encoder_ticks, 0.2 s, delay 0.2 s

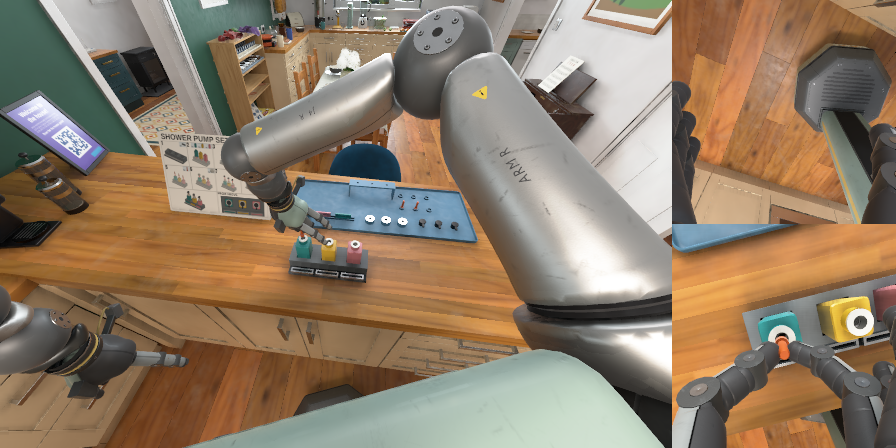R joints 117 -3 -121 91 -69 12 -61, 559 -7 1104, 24 -20 -95, -49 -87 6, 3, tips 0 -11 145, 23 77 145, 0 9 147, -23 78 145. L joints 125 85 -134 143 -82 -6 -123, 299 361 1038, 0 0 -100, 0 -100 0, 126, tips 0 76 145, 23 -74 147, 0 -74 147, -23 -74 147. Torso joints 865. Base. Camera 132 -14 1589, 65 -15 -75, -22 -98 0
3374,2011,668,3080,1258,2189,1352,3,0,-11,145,23,77,145,0,9,147,-23,78,145,3469,3015,523,3677,1113,1980,644,126,0,76,145,23,-74,147,0,-74,147,-23,-74,147,865,0,0,2048

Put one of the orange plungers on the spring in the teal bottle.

3365,2012,662,3080,1263,2180,1353,0,0,-3,141,23,78,145,0,-4,140,-23,78,145,3469,3015,523,3676,1113,1980,644,126,0,76,145,23,-74,147,0,-74,147,-23,-74,147,865,0,0,2048
